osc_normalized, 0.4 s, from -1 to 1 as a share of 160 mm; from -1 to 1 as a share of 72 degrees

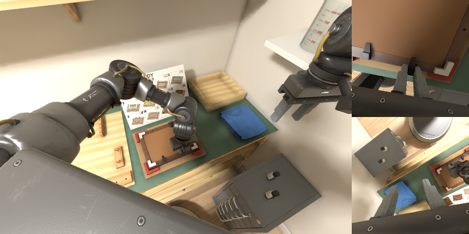R 450 -170 461, 0 0 -100, -42 91 0, 50. L 435 108 84, 0 0 -100, 69 -72 -1, 13. Base. Head 20 52. Camera 121 25 769, 58 21 -79, 34 -94 0

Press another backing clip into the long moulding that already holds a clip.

[0.000, 0.000, 0.000, 0.000, 0.000, 0.000, 0.08, 0.035, -0.036, -0.034, 0.000, 0.000, 0.000, 1.00, 0.000, 0.000, 0.000, 0.000, 0.000]
